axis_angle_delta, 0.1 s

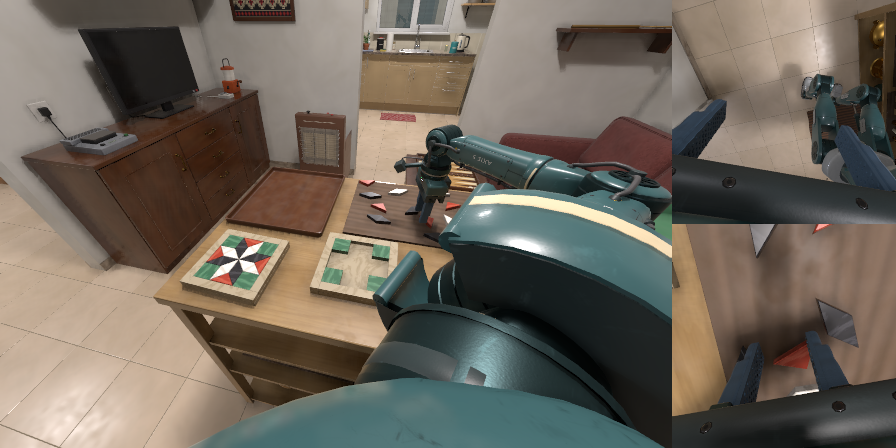R 249 -639 51, 2 0 -100, 60 -80 1, 44. L 262 402 379, 0 0 -100, 0 -100 0, 110. Base. Head -50 40. Camera 84 -65 469, 49 -59 -64, -77 -64 0

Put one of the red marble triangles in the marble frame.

right position: -0.2 -0.3 -0.1; rotation: 0.04 0.05 -1.00 8.0
left position: 0.0 0.0 0.0
base: 0.0 0.0 0.0
